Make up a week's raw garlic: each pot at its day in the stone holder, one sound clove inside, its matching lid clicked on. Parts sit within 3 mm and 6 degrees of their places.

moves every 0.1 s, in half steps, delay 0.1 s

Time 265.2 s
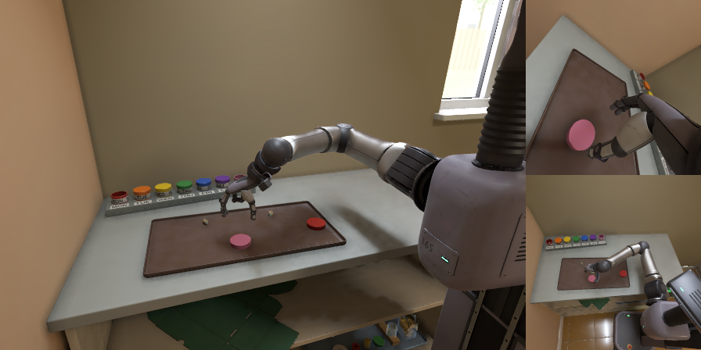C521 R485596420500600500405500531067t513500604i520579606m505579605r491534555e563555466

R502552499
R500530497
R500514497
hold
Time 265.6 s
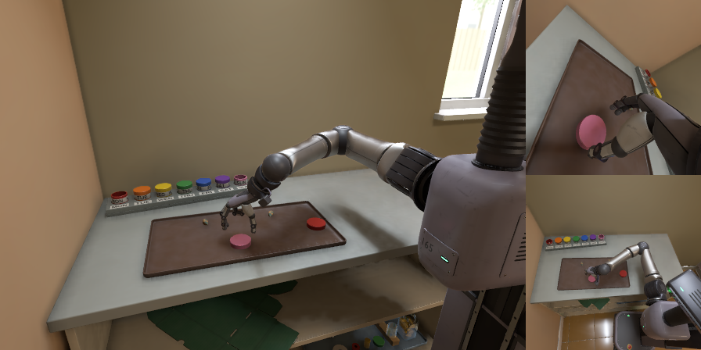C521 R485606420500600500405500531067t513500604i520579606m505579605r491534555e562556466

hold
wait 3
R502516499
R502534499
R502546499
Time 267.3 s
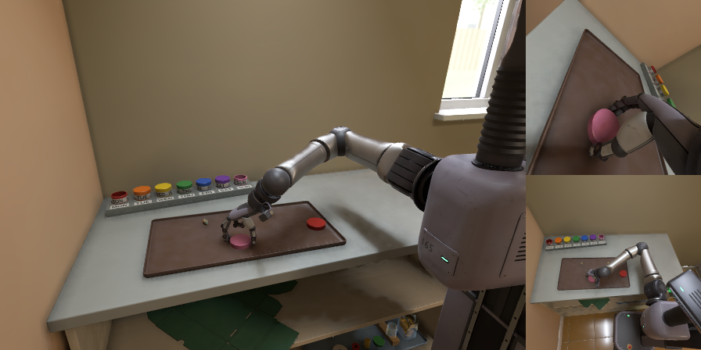C521 R485614420500600500405500531061t513503604i520577606m505575605r491534555e561557465

Rt500505500m500495500
Rt500505500i500497500m500495500
Rt500499500i500497500m500501500
Rt500499500m500501500
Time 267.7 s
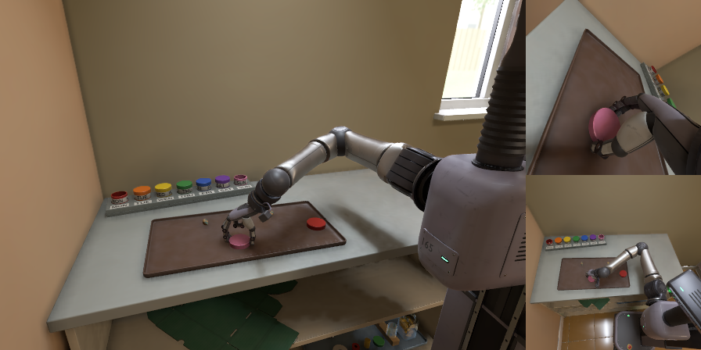C521 R485615420500600500405500531055t513506604i520574606m505572605r491534555e561557465

Ri500497500
R500496500t500506500i500501500m500497500
R500486500t500511500i499499500m500495499r500500499
R500470500t500514500i499497500m500493499r500500498
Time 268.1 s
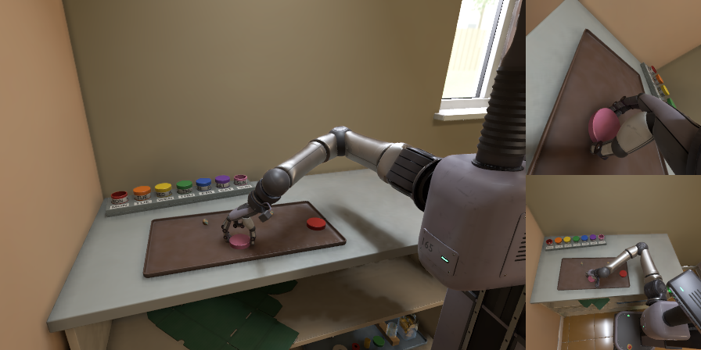C521 R485615420500600500405500531055t513505604i520572606m505573605r491534555e561557465

R502448499i499495500
R501428504i500494500m500493499r500500498
R499410521r500500498
R497404547r500500498
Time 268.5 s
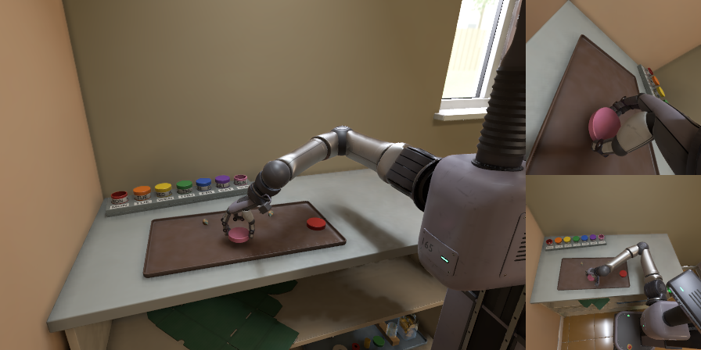C521 R485608421500600500405500531052t513507605i520573606m505572605r491534553e563556466

R496420581502502499500r500500498
R495448610502504499500
R494474629r500501498
R493490637500504500500
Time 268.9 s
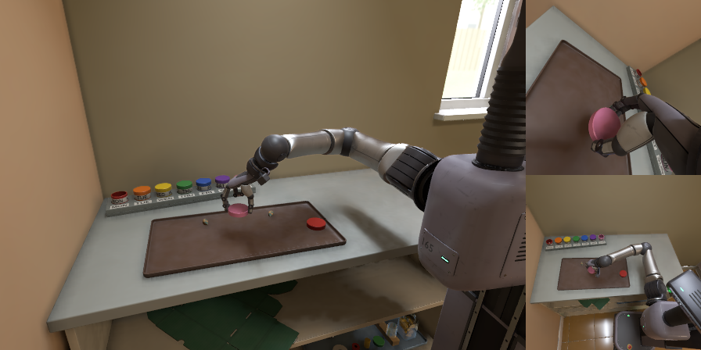C521 R484594432500600500405500532052t513507605i520572606m505572605r491534551e569558468

R493496640500504500500
R493498640500504500500t501511499r500501498
R493498640500504500500
R493498640
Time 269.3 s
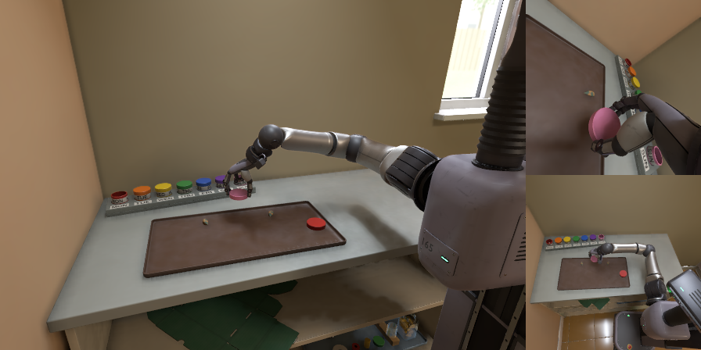C521 R483593455500600500406500534052t513507605i520572606m505572605r491535549e576564469

R493500640501504502500
R493500640503504500500
R492500638503504500500
R492498638502504499500
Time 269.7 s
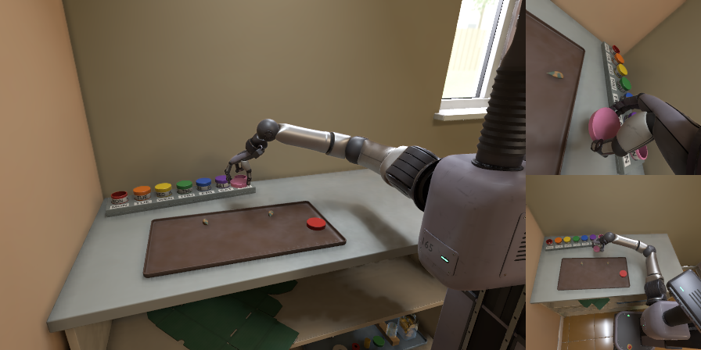C521 R482593479500600499407500536052t513507605i520572606m505572605r491536548e577565469

R492498638
R493498637501504502500
R495498626501504502500
R496498609
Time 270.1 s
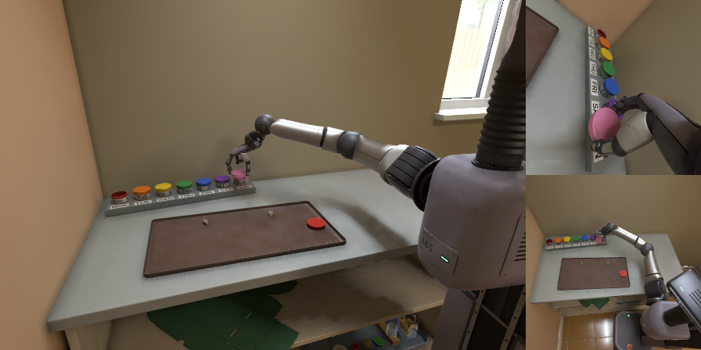C521 R480593502501600499407501537052t513507605i520572606m505572605r491536548e571560468

R496496583503504500500
R498496558
R500496531
hold
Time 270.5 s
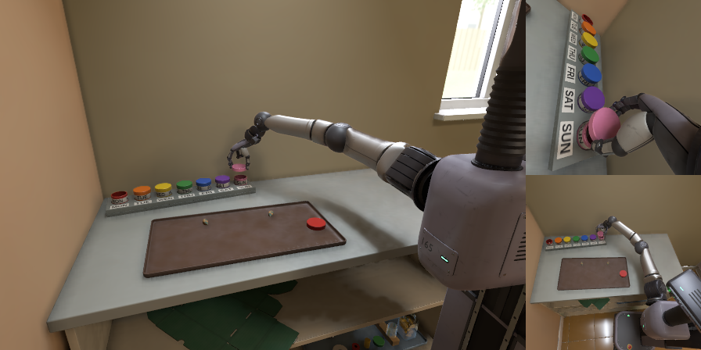C521 R479593517501600500408501539052t513507605i520572606m505572605r491536548e560553464

hold
R502498499
hold
hold
